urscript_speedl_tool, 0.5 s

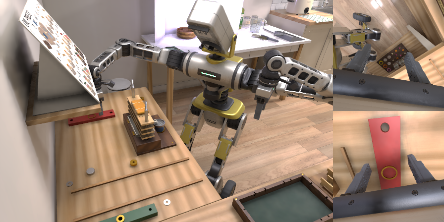R -338 687 1025, 1 100 0, 50 0 -87, 74. L 371 517 771, 0 100 0, -54 0 -84, 67. Base. Camera 1539, 1 56 83, 100 -2 0

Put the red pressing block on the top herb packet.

speedl(in_tool([-0.070, -0.008, 0.003, 0.01, -0.01, 0.23]), a=5) # right
rq_move(84) # right
speedl(in_tool([0.000, 0.000, 0.000, 0.00, 0.00, 0.00]), a=5) # left
rq_move(99) # left
set_base([0.000, 0.000, 0.000])
